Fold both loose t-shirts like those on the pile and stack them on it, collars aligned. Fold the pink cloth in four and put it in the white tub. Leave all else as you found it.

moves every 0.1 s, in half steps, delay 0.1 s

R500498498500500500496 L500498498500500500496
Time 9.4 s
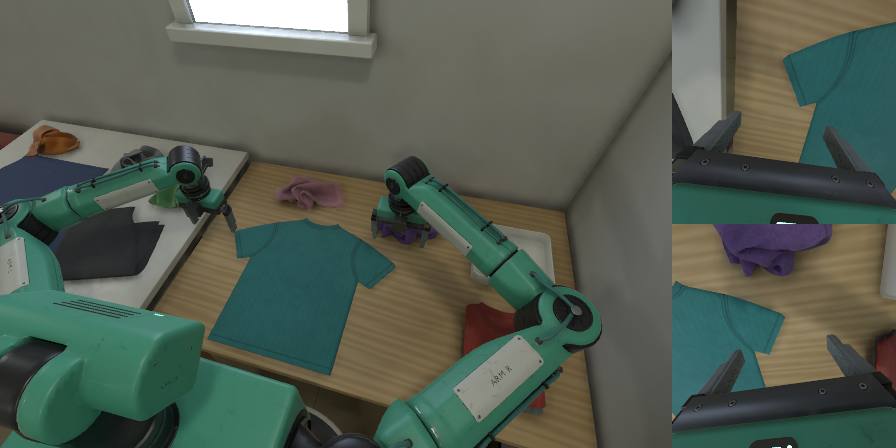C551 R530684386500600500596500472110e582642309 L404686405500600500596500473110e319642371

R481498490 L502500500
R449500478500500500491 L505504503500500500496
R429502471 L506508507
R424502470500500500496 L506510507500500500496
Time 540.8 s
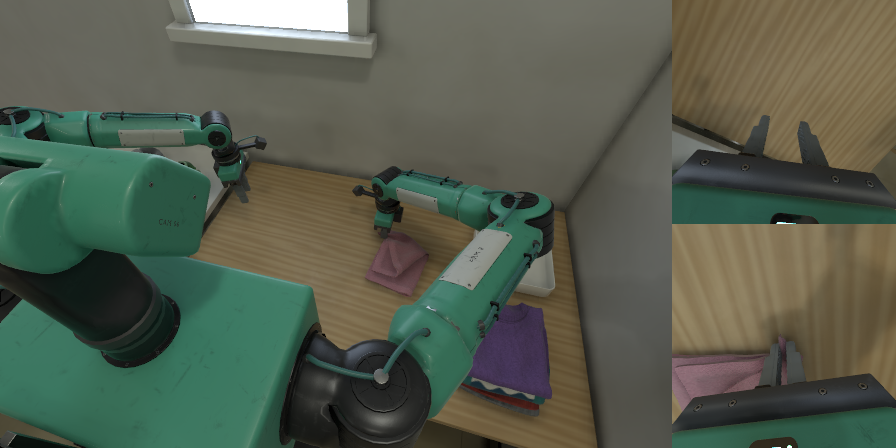C551 R526717416500600500531500595008e573623346 L425678425510599496506496400039e336600394

hold
hold
hold
hold
hold
hold
hold
hold
hold
hold
hold
hold
hold
hold
hold
hold
hold
hold
R501506498
hold
R501504498
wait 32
R499494496
R499488494
R499486494500500502500
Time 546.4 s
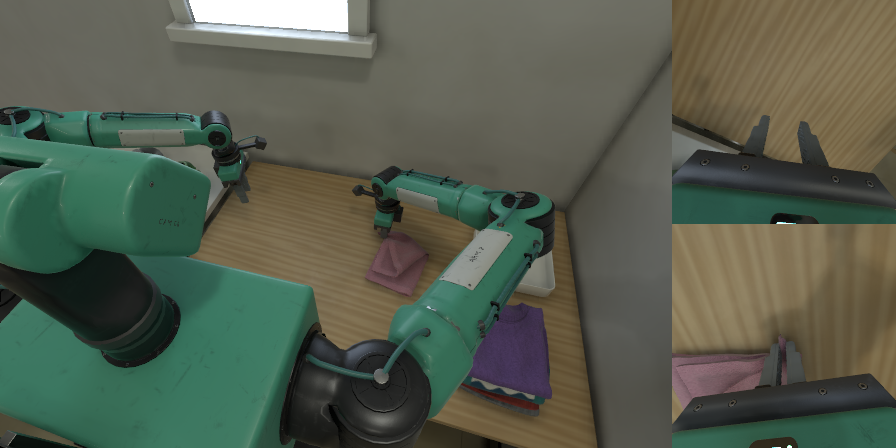C551 R526716416500600500531500595007e573622346 L426678425510599496506496400039e336600394

R499482494
R496480493
R496482493
R497482495
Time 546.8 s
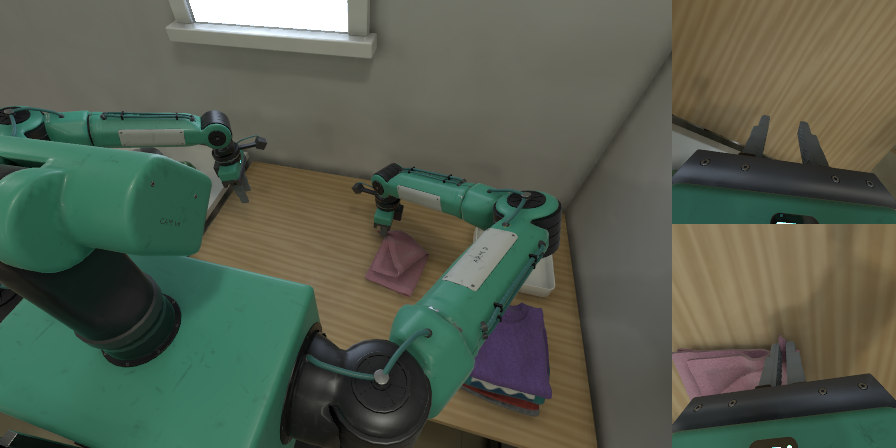C551 R525713415499600500531500595007e575621345 L426678425510599496506496400039e336600394

R497482495
R497482495
R499482494
hold
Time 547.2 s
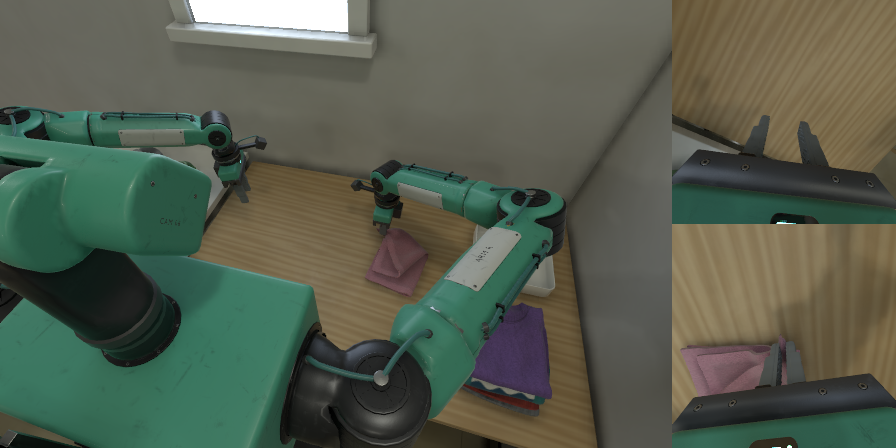C551 R525709414499600500531500595007e576619344 L426678425510599496506496400039e336600394

hold
R500498498
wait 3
R496498491500496500500
R492498484500490500500
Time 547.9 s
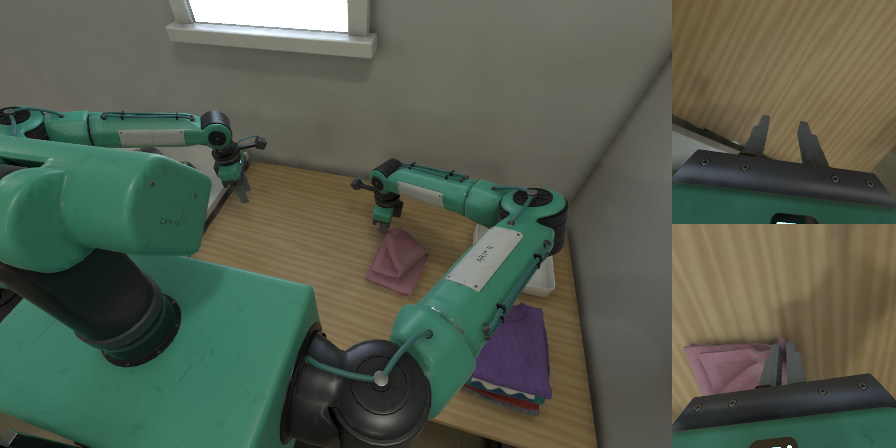C551 R525709414499600500531500595007e576619344 L426678425510599496506496400039e336600394

R491498480500488500500
R493500479500488500500
R491500480500486500500
R491500480500486500500e499494502
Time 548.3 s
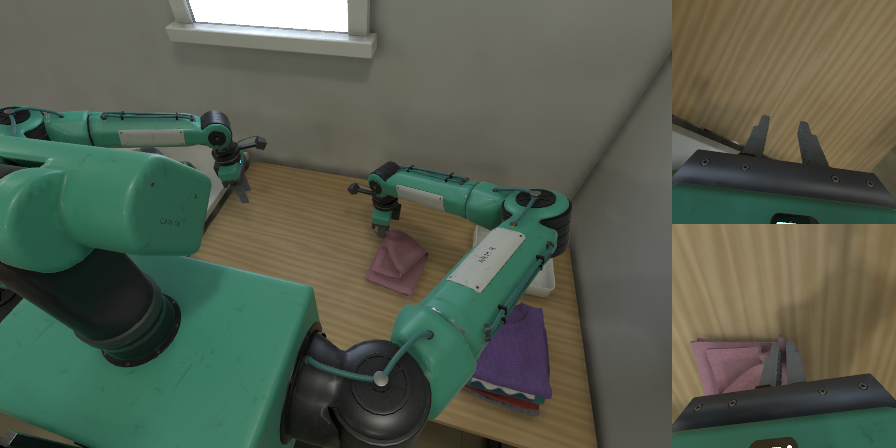C551 R523709410499600500523500597007e577618343 L426678425510599496506496400039e336600394

R491498480500488500500
R491498480500488500500
R491498480500488500500
R491500480500488500500
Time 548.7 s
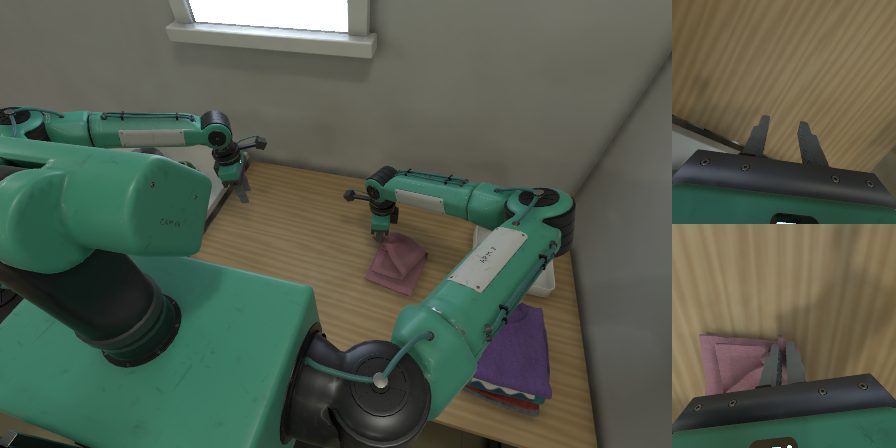C551 R521709406499600500514500599007e578617342 L426678425510599496506496400039e336600394

R491500480500486500500
R491500480500486500500
R491498480500488500500
R491498480500488500500
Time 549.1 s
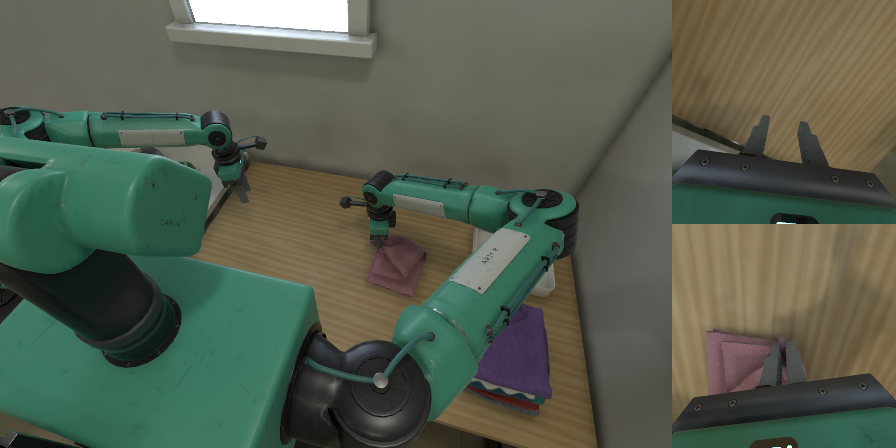C551 R519709403500600500504500600007e578617341 L426678425510599496506496400039e336600394

R491500480500488500500
R491500482500488500500
R495498487
hold
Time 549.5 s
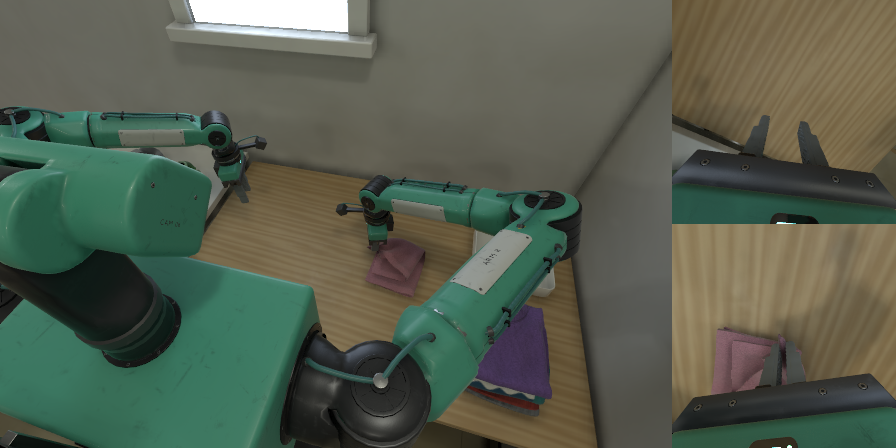C551 R517709399500600500495500600007e579617340 L426678425510599496506496400039e336600394

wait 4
R500500498
hold
hold
hold
R494502493500496500500
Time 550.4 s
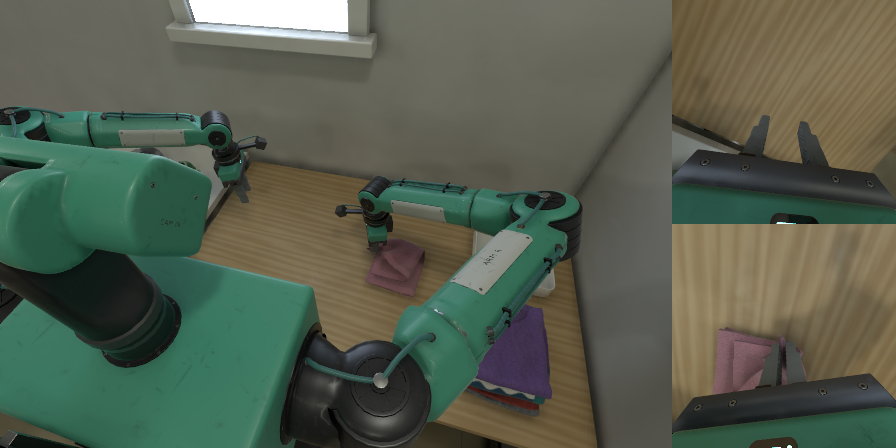C551 R516709398500600500494500600007e579617340 L426678425510599496506496400039e336600394

R491506490500492498500
R491506488500492498500
R491504490500492500505
R494502491
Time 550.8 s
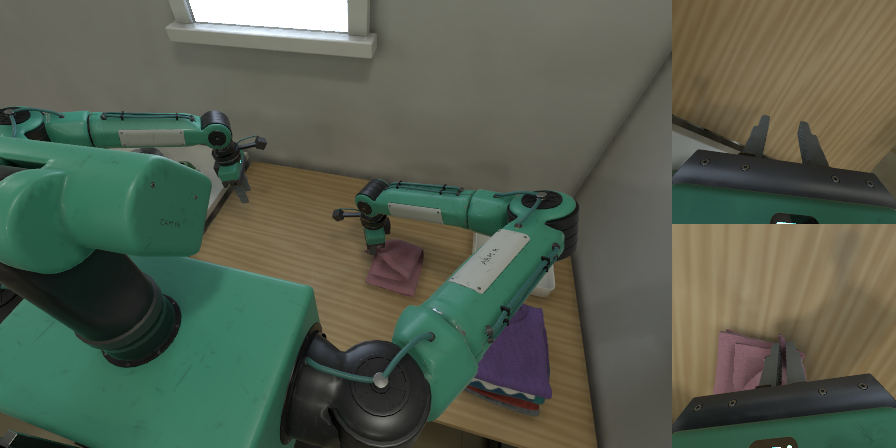C551 R515710397501600500489500599007e579617341 L426678425510599496506496400039e336600394

R494500493500498500507
R495498495
R495498495500500500508
R495498495
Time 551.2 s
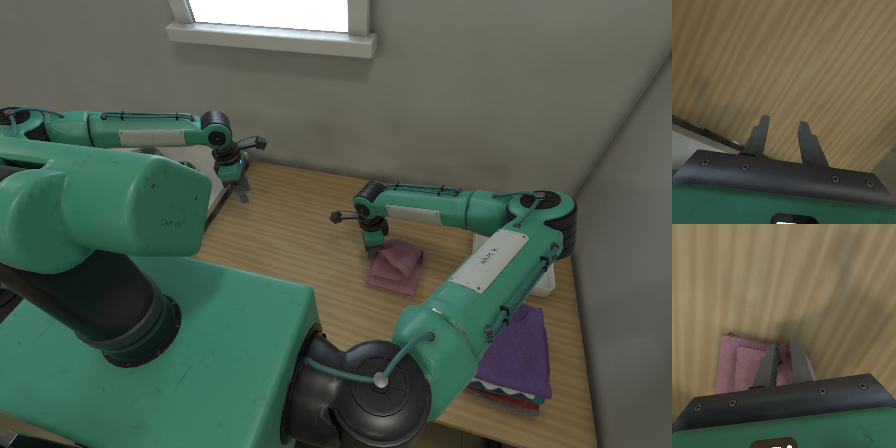C551 R513711396500600500488501599025e578618341 L426678425510599496506496400039e336600394

R495496497502502500504
R493492498501506498500
R491488498499512494504
R489480499498514492500e482486519
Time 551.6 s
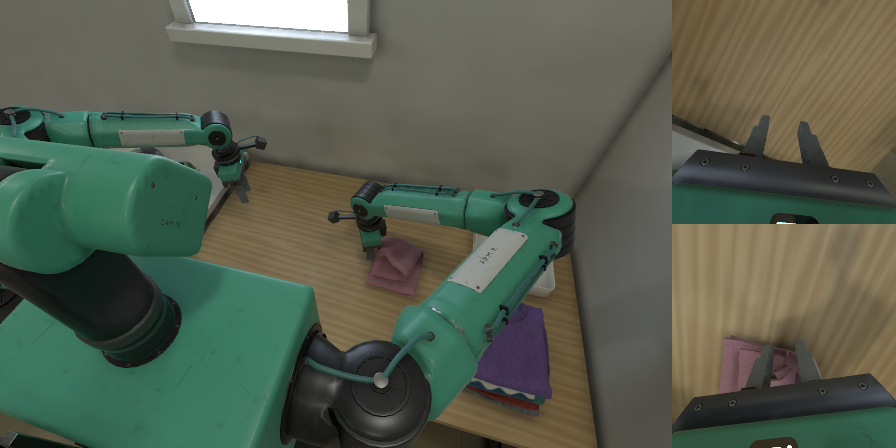C551 R512710395502600500491500600034e578618342 L426678425510599496506496400039e336600394

R487470499499516494503e482478519
R485462498500516494500e484478517
R483456498500514492504
R482450501498514492500
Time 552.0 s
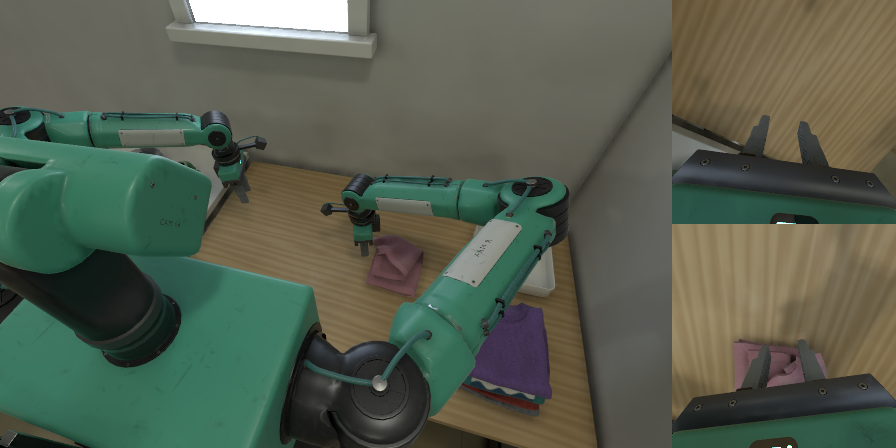C551 R509703395507600499502501600041e575614345 L426678425510599496506496400039e336600394

R484454500499514494500
R490468501
R496486499500504498500
hold
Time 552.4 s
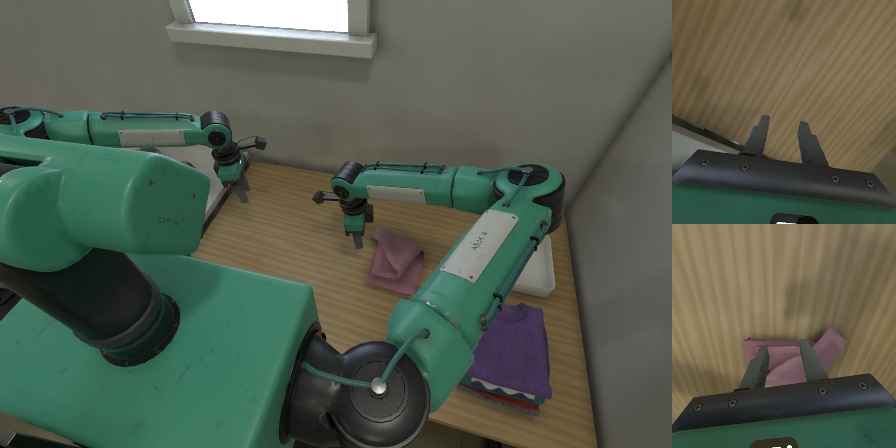C551 R506695396510599497510502599040e572609348 L425678425510599496506496400039e336600394

R501500498500500500500
hold
hold
R513508519500504502500
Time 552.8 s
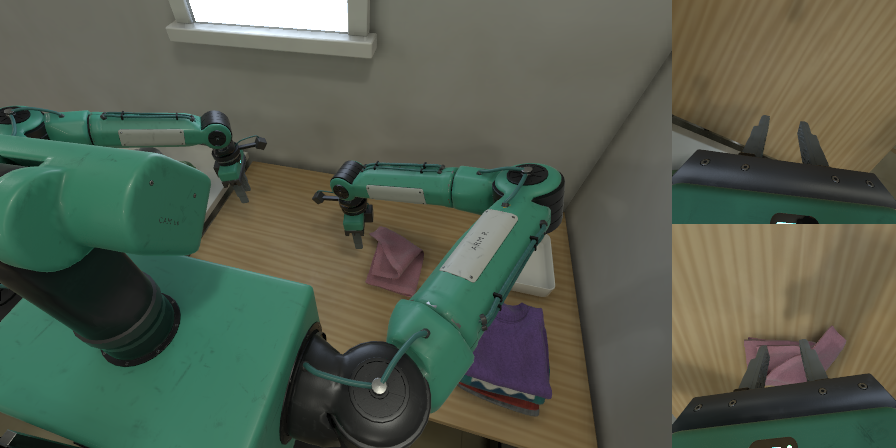C551 R506695396511599497511502599040e572609348 L426678425510599496506496400039e336600394

R522516540501506504500
R526520547501508506500
R526520545503508505497e497516503
R524520539503508505500e493514506
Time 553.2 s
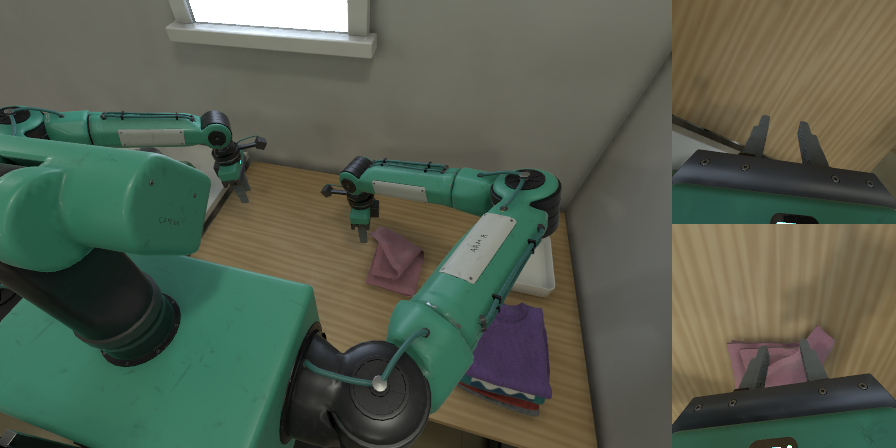C551 R510699404507600497515502599039e572612348 L426678425510599496506496400039e336600394

R519518536503508505500
R519518532503508503500
R518520529503508503500
R514520523503508505500
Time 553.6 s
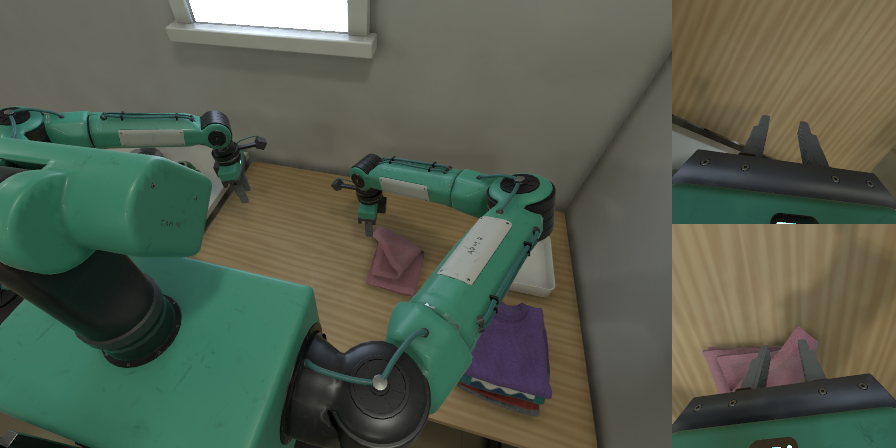C551 R515704412504600498521501598037e571615348 L426678425510599496506496400039e336601394

R513520519503508505500
R510518514503508505500
R506520507501506504500
R505520503500504502500
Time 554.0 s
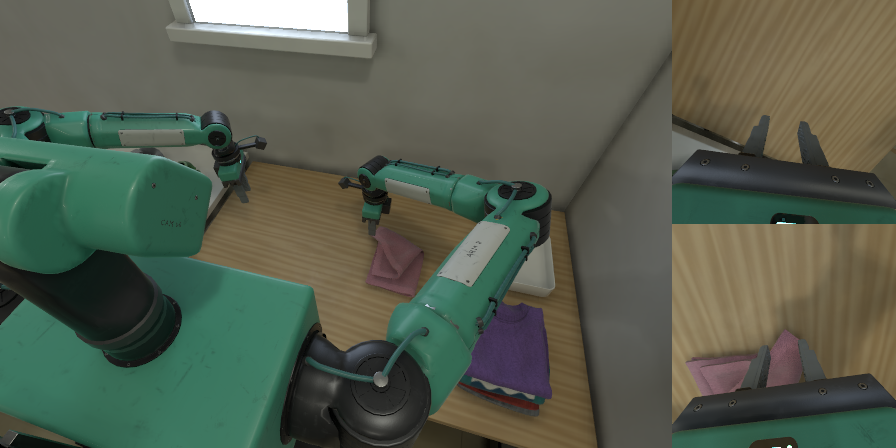C551 R517708416500600500527500596037e571619348 L426678425510599496506496400039e336601394

R504518501
R504518499
R502520500
R502520500
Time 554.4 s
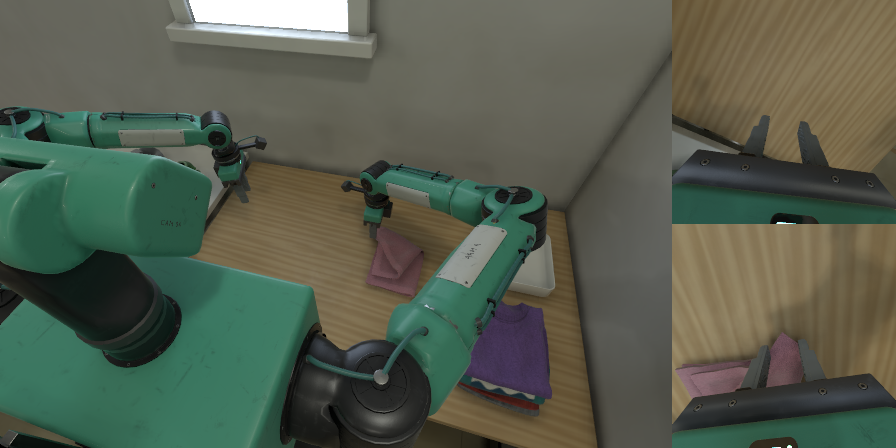C551 R518713417500600500528500596037e571622348 L426678425510599496506496400039e336601394

R501518498
R500510498500500500497
R500502498500500500490
R500498498e493496506
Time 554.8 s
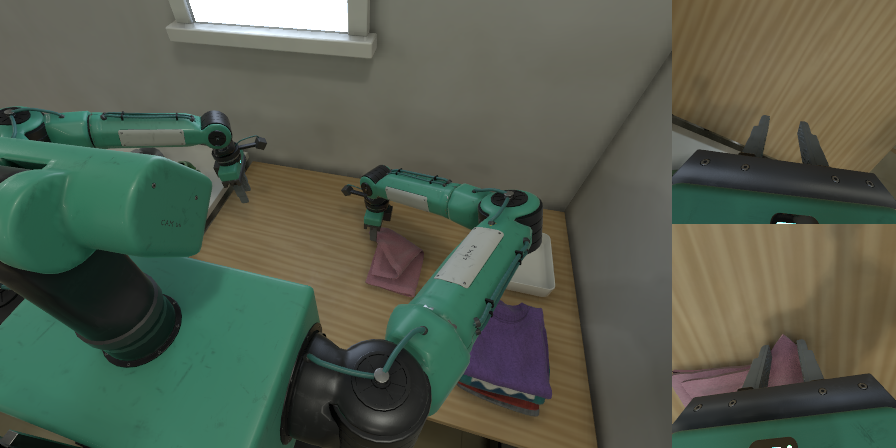C551 R518716417500600500528500596027e570624348 L426678425510599496506496400039e336601394

R500498498502500500509
R500498498
hold
hold
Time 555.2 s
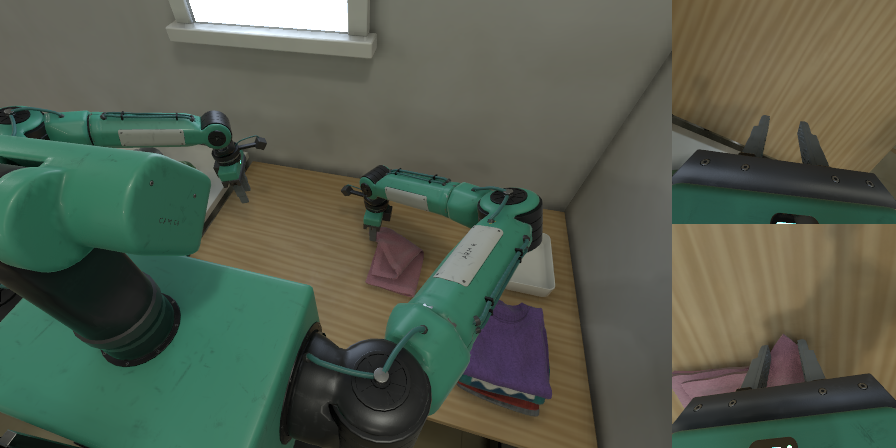C551 R518716417500600500528500596036e570623349 L426678425510599496506496400039e336600394

hold
R500500498
R500502498
R501504498
R501504498
R501504498
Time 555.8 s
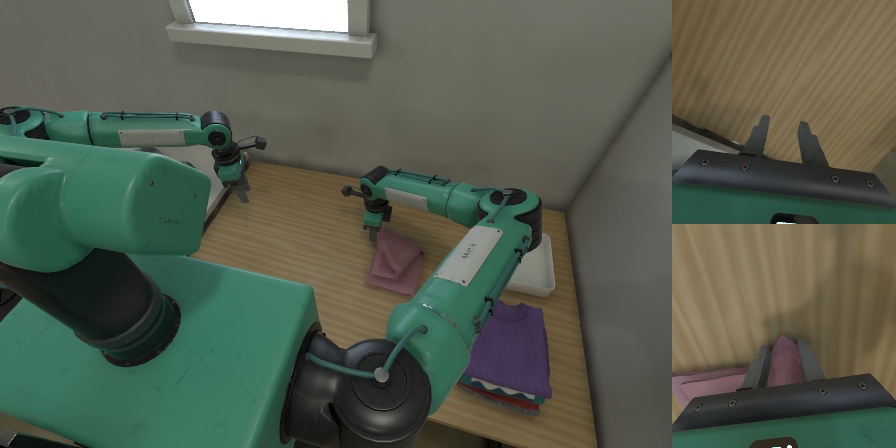C551 R518717417500600500528500596036e570623349 L426678425510599496506496400039e336600394

R500506498
hold
hold
R501504498
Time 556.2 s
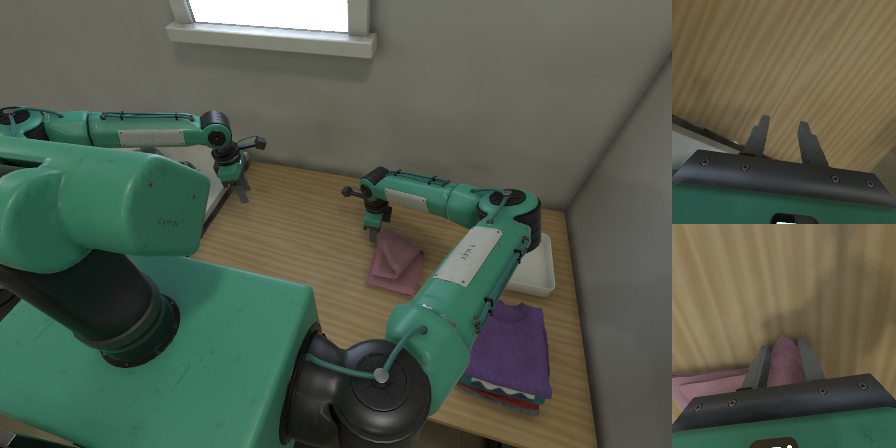C551 R518717417500600500528500596036e569624349 L426678425510599496506496400039e336600394

hold
hold
R501504498500500502496
hold
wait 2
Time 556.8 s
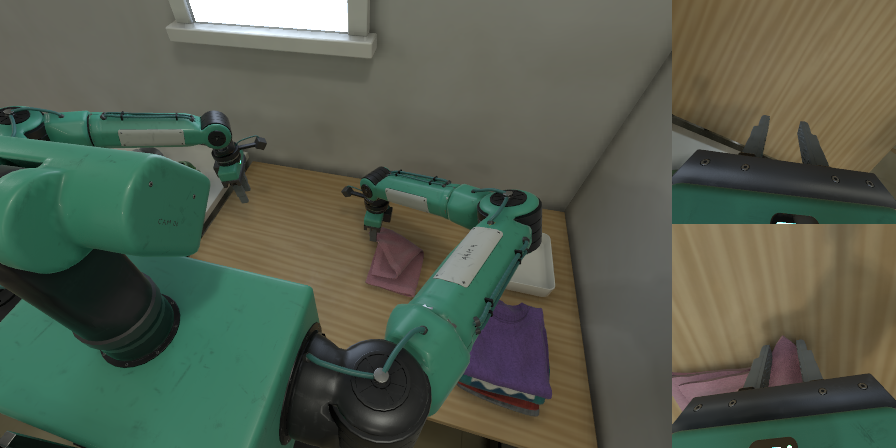C551 R518717417499600501528499596033e570624348 L425678425510599496506496400039e336600394

R500504498498500500495
hold
R499502496500500500500
hold
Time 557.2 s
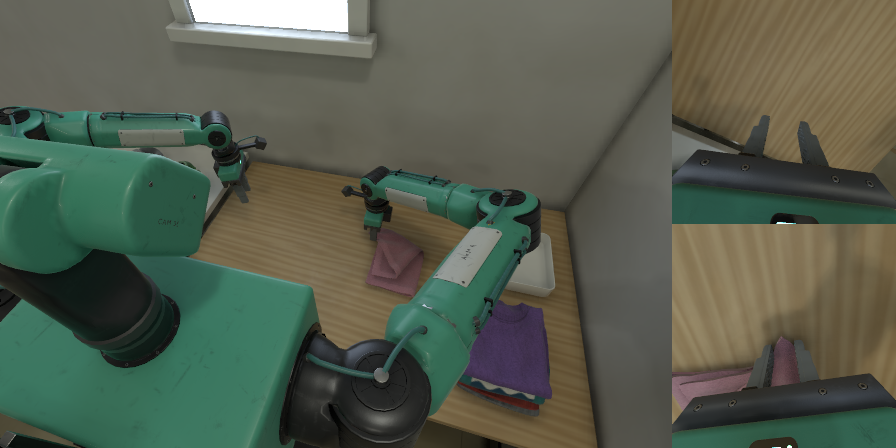C551 R518717417500600500528500596028e569624349 L426678425510599496506496400039e336600394

R501504498500500500495
hold
hold
hold
R499504496500500500495
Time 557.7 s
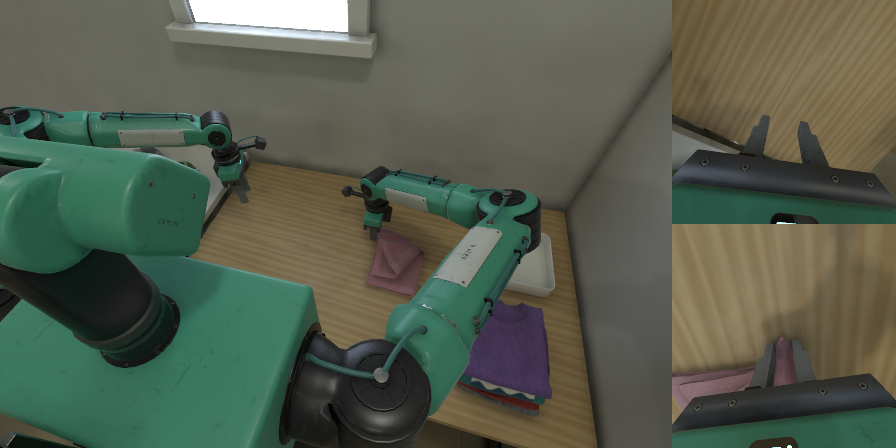C551 R518717417500600500528500596023e570624349 L425678425510599496506496400039e336600394

hold
hold
hold
R501504496500500500495
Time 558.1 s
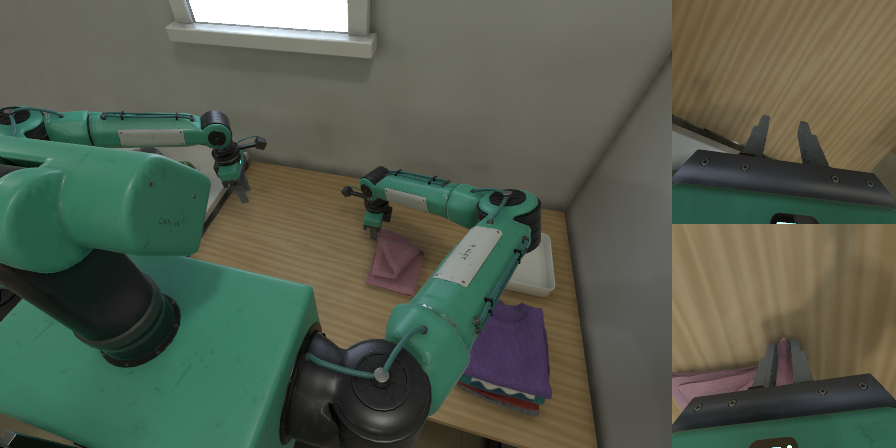C551 R518717417500600500528500596018e569624349 L426678425510599496506496400039e336600394

hold
hold
hold
R501504498498500500493
R501504498498500500493
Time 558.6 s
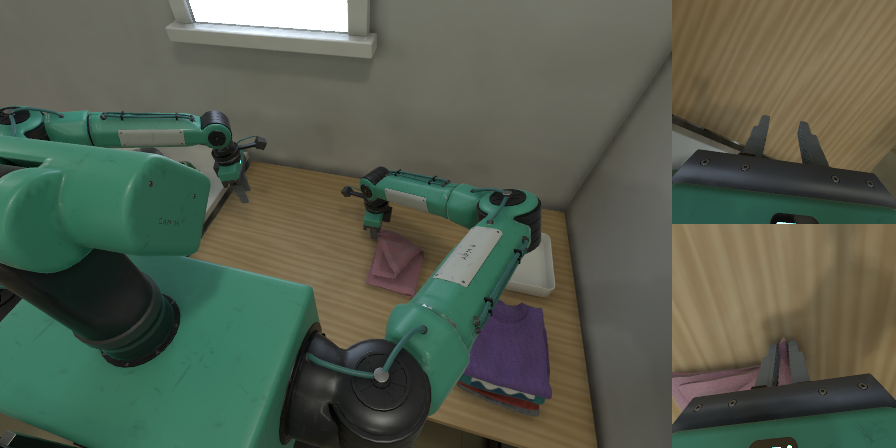C551 R518717417500600500528500596007e570624349 L425678425510599496506496400039e336600394

hold
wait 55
R499490496500498500500
R498482492500496502500
R498476490502496501500
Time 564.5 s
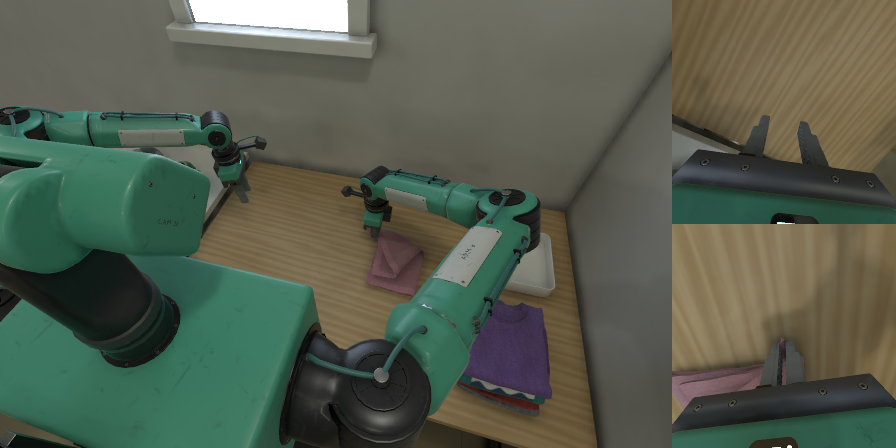C551 R518717417500600500527500596006e569624349 L426678425510599496506496400039e336600394

R497476488502496500500
R495480489500496500500
R495486489500496500500
R497490488500492500500
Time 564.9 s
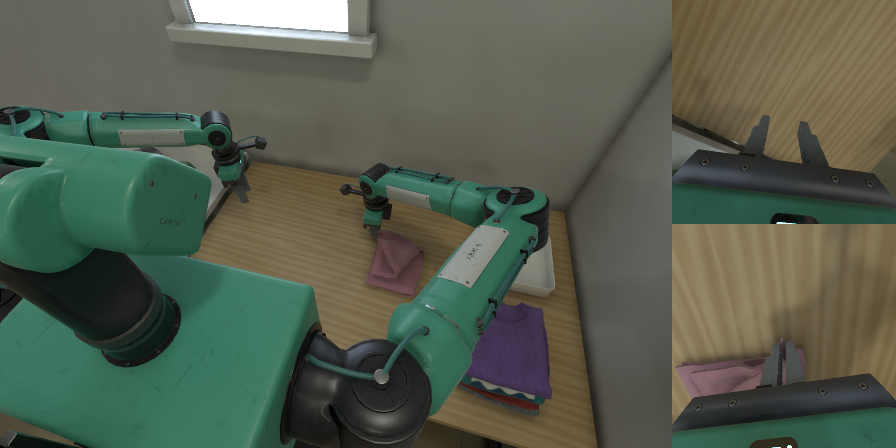C551 R517712415500600500524500597006e571621347 L426678425510599496506496400039e336600394

R497494486500488500500
R496496483500486500500
R496496483500486500500
R496496483500486500500
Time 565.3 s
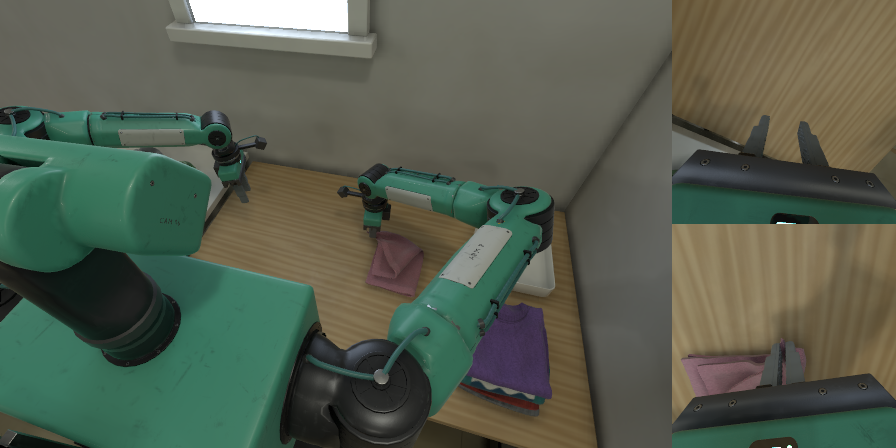C551 R516711412500600500517500599006e573620346 L426678425510599496506496400039e336600394

R495496481500488500490
R495496479500488500500
R494496477498486500500
R494498475498486500500e503496497
